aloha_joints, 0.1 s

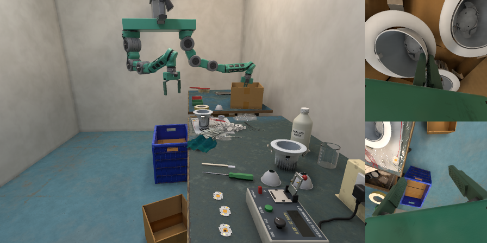R joints -27 0 70 39 127 139 -50, 476 5 244, 0 1 -100, 41 -91 0, 104. L joints 85 24 37 31 132 128 26, 44 798 132, -6 -16 -98, 40 90 -17, 5. Torso joints 362. Base. Camera 1862 -234 480, -93 20 -31, 22 97 -3
[1.475, 0.423, 0.649, 0.540, 2.303, 2.230, 0.452, 0.05, -0.468, -0.005, 1.218, 0.684, 2.216, 2.427, -0.881, 1.00, 0.362, 0.000, 0.000, 0.000]

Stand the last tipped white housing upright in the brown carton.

[1.475, 0.459, 0.562, 0.536, 2.355, 2.143, 0.508, 0.00, -0.468, -0.004, 1.216, 0.684, 2.217, 2.427, -0.880, 1.00, 0.362, 0.000, 0.000, 0.000]
